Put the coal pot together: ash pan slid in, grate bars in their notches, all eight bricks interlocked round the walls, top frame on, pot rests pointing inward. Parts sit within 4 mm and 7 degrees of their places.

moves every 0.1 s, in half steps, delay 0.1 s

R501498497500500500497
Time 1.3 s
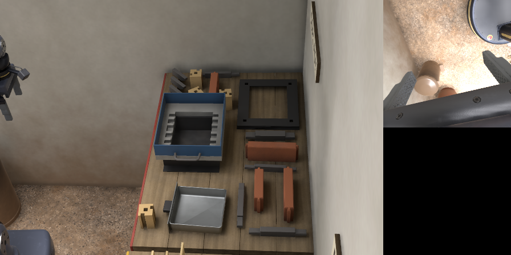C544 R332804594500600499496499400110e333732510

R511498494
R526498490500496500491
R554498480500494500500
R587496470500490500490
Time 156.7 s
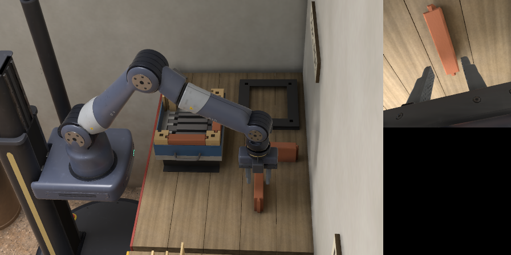C544 R520845537500600500599500488046e447749560

hold
R497498503
hold
R498498501
hold
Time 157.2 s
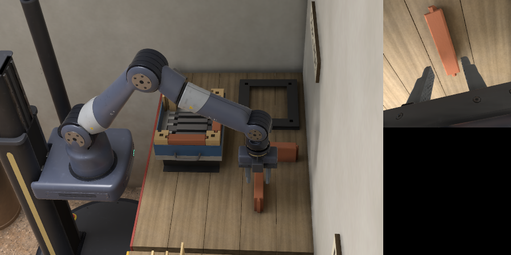C544 R520845538500600500599500488046e447749561

hold
R499512509
R501526521
R503542526501498502500
R505548524
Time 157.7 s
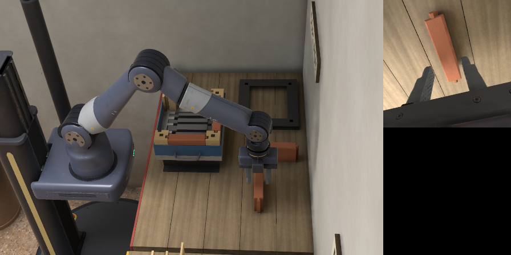C544 R520849541500600500599500488046e448750561

R501542515
R498532505
R497516499
hold
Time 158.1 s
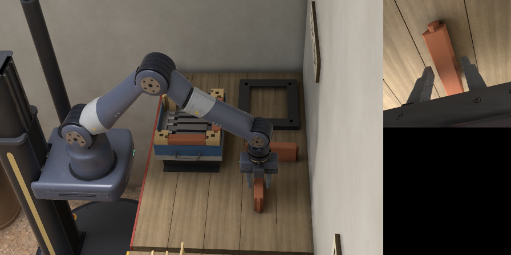C544 R521858543499600500599501489046e452753562

hold
R498498501500498500460
R498498501500498500460
R498498501500500500460
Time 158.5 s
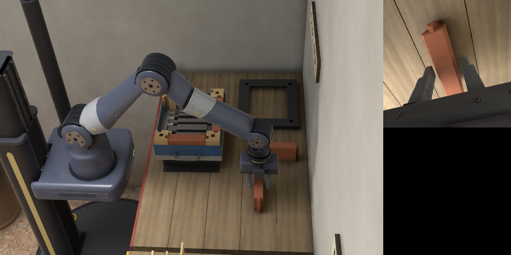C544 R521858543499600500599501489038e452754562

R497498499500500500466
hold
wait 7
R497484499500502500500
R493466505500504500500
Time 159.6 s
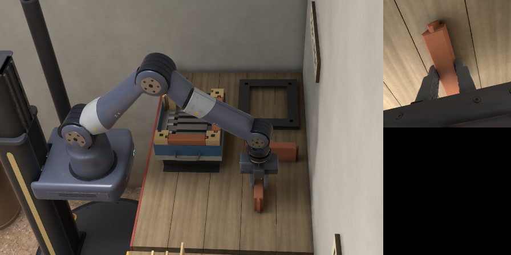C544 R521858543499600500599501490028e452754562

R485440523501512497500
R475418541499522498500
R468406557500530500500
R462404565500534500500
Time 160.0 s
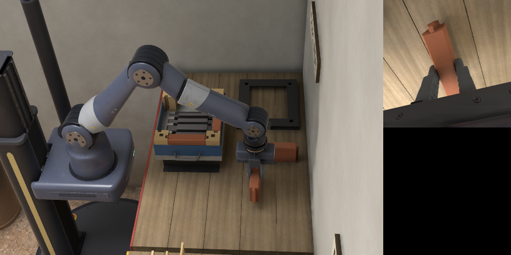C544 R518847548500600500598500480028e446747565

R459404568500534500500
R460404570500536500500
R459406568503536501500
R458410571503536501500
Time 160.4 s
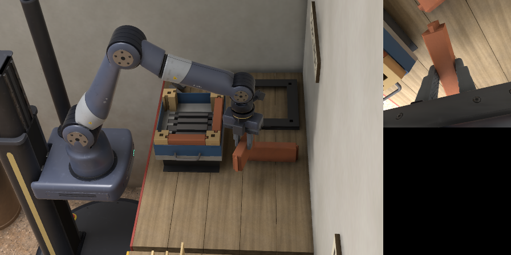C544 R510827562500600499590500455028e432736573

R454432577500540500500
R450460584500546500500
R445480595500550500500
R442492602500552500500
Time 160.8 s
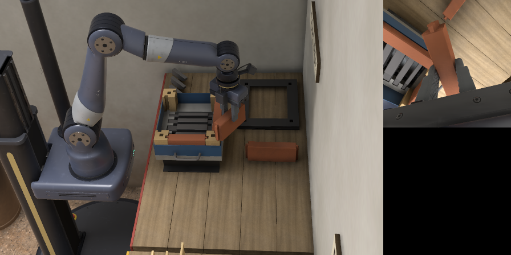C544 R500813579500600500572500430028e419729579

R441496605502554499500
R439496606503556501500
R439498606503556501500
R441498605500556500500
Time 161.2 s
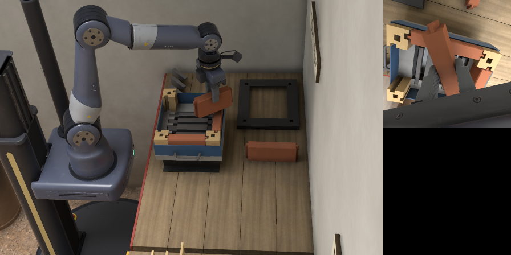C544 R488812602500600500538500408028e409726584

R441498601500554500500
R448500590503548501500
R463504567503536501500
R478508540500522500500
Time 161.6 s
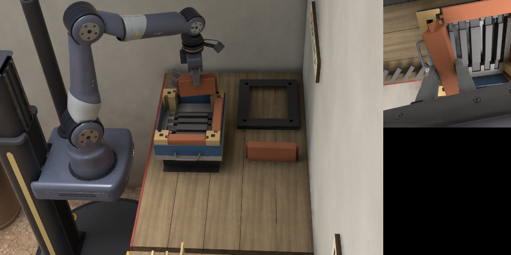C544 R476813624500600500499500400028e404725588

R489506517500510500500
hold
R499496498
hold
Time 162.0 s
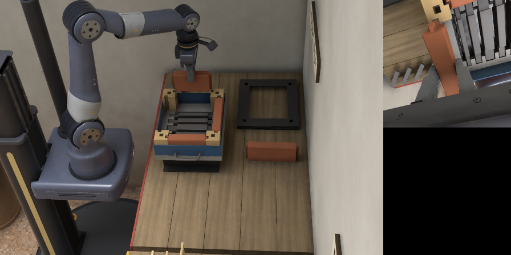C544 R473814630499600500489499401028e404726590

hold
hold
hold
R501498497
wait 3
R497498499
R497502499
